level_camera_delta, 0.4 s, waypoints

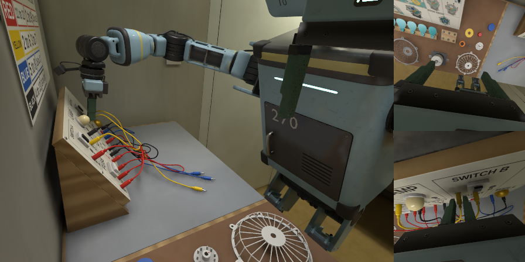R -327 254 640, -11 99 -8, -51 2 86, 17. L 148 71 195, 0 100 0, -48 0 88, 110. Base. Camera 441, 3 41 91, 100 -7 0

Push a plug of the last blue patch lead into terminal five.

R509478503499500500500 L500501500 B500500500
